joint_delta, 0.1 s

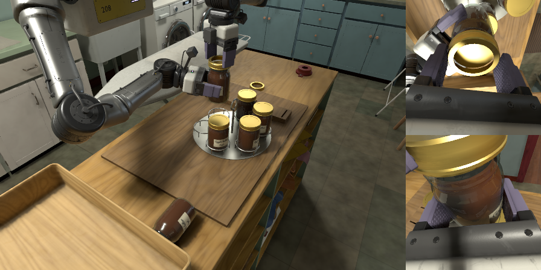R joints 46 26 -94 120 -36 -71 -94, 438 29 231, 90 41 -15, 42 -91 0, 72. L joints 78 22 -80 111 81 -99 158, 440 28 322, 0 0 -100, 95 -33 0, 69. Torso joints 601. Base. Camera 837 -653 658, -43 65 -62, 83 56 0

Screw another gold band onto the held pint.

R500500501500499500500487 L491501494499488507497488
